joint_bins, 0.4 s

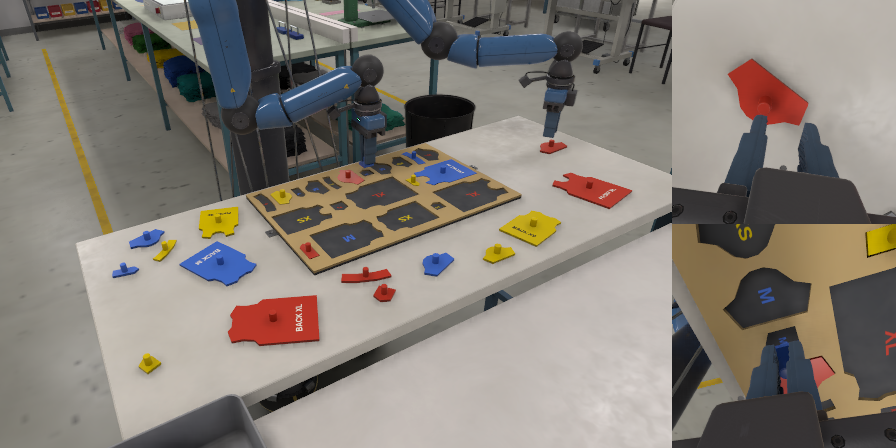R joints -49 -3 114 0 -112 -18, 298 30 55, 0 -1 -100, 92 -39 0, 11. L joints 26 37 59 0 -96 -12, 589 464 61, 0 0 -100, 24 -97 0, 30. Torso joints 746. Base. Camera 1100 -909 630, -60 60 -53, 73 68 -4

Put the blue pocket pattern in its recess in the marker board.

127 127 119 128 138 129 1 128 128 127 128 128 128 83 128 128 128 128
